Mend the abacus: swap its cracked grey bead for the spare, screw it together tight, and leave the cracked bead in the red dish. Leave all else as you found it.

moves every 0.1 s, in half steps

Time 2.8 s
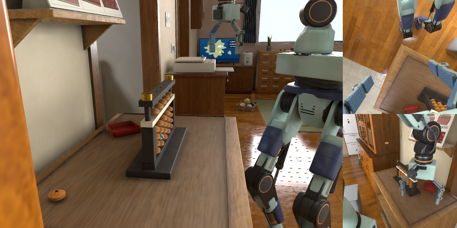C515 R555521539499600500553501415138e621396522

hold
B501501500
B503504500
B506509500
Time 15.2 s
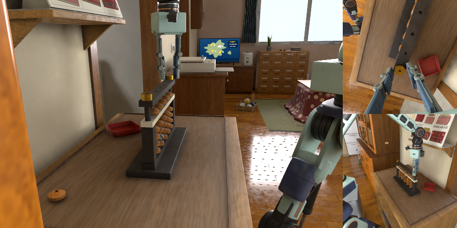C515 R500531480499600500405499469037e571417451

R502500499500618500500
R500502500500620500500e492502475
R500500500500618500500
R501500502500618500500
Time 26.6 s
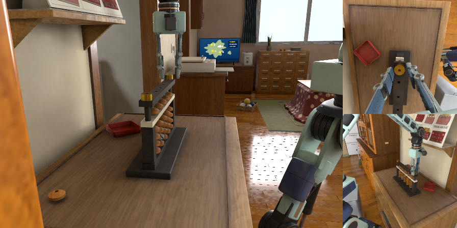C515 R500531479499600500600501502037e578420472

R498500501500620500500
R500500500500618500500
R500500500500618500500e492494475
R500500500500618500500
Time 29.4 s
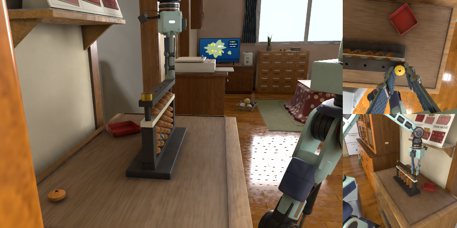C515 R501531480499600500481500598025e567419438

R500498500500406500500e511492530
R500498500500386500500
R499498498500382500500
R499498498501382502500
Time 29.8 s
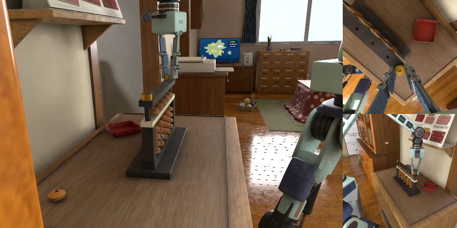C515 R500531480499600500417499555025e569417445

R499498498501382502500
R499498498501380502500
R501498497500382500500e513496534
R501498497500382500500
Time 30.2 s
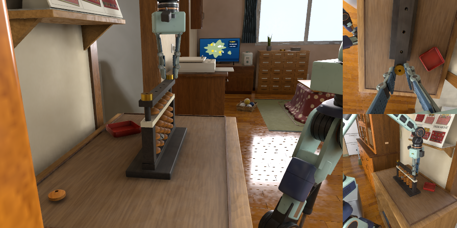C515 R500531480499600500405500469025e571417451

R501498497500384500500
R501498497500380500500
R501498497500382500500
R501498497500382500500
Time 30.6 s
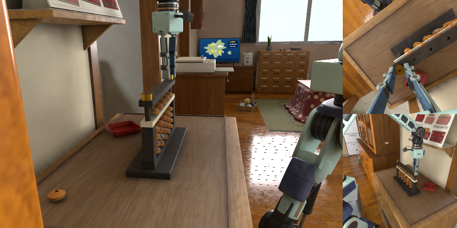C515 R500531480499600501463500407025e573417457

R501498497500380500500e513504534
R503498496500382500500
R504498498500380500500
R504498498500382500500
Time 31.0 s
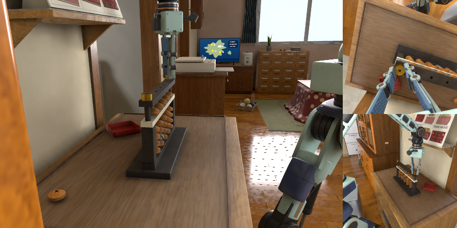C515 R500531479499600500550501413025e575418464

R502500499500380500500
R502500499500380500500
R502500499500382500500e512508536
R502500499501382502500
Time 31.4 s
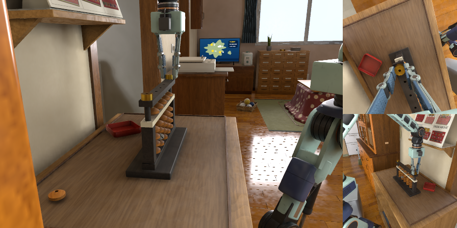C515 R500531479499600500599501485025e577420471

R502500499501382502500
R502500499500382500500
R502500499500390500512
R502500499500428500500
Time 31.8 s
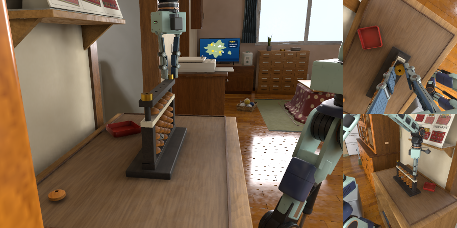C515 R500531479499600500575500566027e579422477

R500500500500470500500
hold
hold
hold
hold
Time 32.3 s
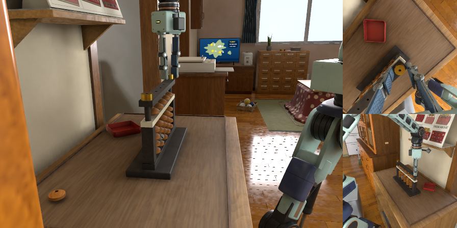C515 R500531479499600500566500575037e580423478

hold
R500500500500550500500e500496491
R500500500500598500500
R499498498500616500500
